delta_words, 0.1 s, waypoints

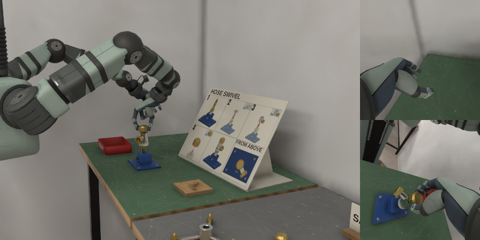R -129 302 1348, 0 100 0, -94 0 34, 28, tips 12 19 104, 20 59 105, 6 60 105, -8 37 47. L -97 288 1655, 56 81 -17, -28 0 -96, 33, tips 13 -7 105, 12 -70 105, 5 -36 62, -9 -34 55. Base. Camera 442, 0 20 98, 100 -1 0

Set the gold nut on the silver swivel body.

R right 3 down 2 cw 41 close 15t504523493i498487496m499488496r500500500 L right 1 down 1 tipleft 1 open 1t500501500i501500500m500500499r500500500 B500500500
